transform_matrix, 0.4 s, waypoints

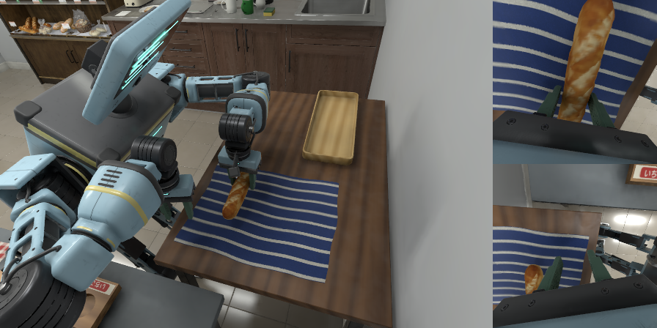R 342 -149 121, 0 0 -100, -95 -32 0, 47. L 443 41 67, 0 1 -100, -100 0 0, 51. Base. Camera 699 -502 705, -29 67 -68, 94 33 -8
right matrix: 0.316 -0.949 0.002 0.342 -0.949 -0.316 0.005 -0.149 -0.004 -0.003 -1.000 0.121; gripper: 0.047
left matrix: -0.001 -1.000 -0.005 0.443 -1.000 0.001 0.012 0.041 -0.012 0.005 -1.000 0.067; gripper: 0.051
base: 0.000 0.000 0.000

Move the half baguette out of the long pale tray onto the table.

right matrix: 0.079 -0.997 0.003 0.337 -0.997 -0.079 0.005 -0.171 -0.005 -0.003 -1.000 0.108; gripper: 0.036
left matrix: -0.010 -1.000 -0.004 0.437 -1.000 0.010 0.004 0.000 -0.004 0.004 -1.000 0.034; gripper: 0.049
